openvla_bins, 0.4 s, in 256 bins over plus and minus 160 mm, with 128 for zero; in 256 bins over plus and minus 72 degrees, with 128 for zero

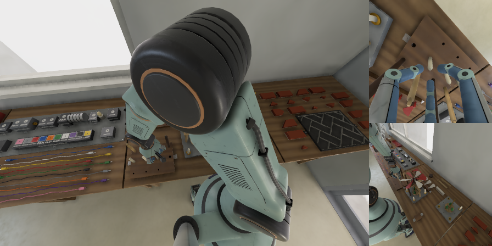R -156 162 648, 0 51 86, -95 27 -16, 34, tips 0 -25 146, 22 13 147, -22 13 146. Base. Camera 754, 0 -51 -86

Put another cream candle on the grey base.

127 144 156 127 127 128 0 128 138 124 115 121 121 139 121 122 128 128 128
